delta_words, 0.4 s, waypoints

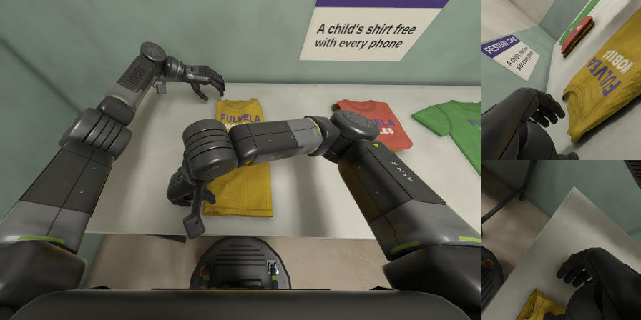R -106 409 124, 21 98 0, -98 21 4, 52, tips 15 13 124, 21 80 125, 4 80 125, -13 81 122, -28 83 109. L -106 410 549, 34 92 21, -94 34 0, 52, tips 15 -13 124, 21 -80 125, 4 -80 125, -12 -81 122, -28 -83 109. Base. Head 0 50. Camera 459, 0 85 52, 100 0 0

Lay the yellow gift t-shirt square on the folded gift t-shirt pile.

R left 14 up 58 away 1 close 1t500500500i500501500m500501500r500500500l500500500 L left 17 up 58 close 1t500500500i500500500m500500500r500500500l500500500 B500500500 E501500
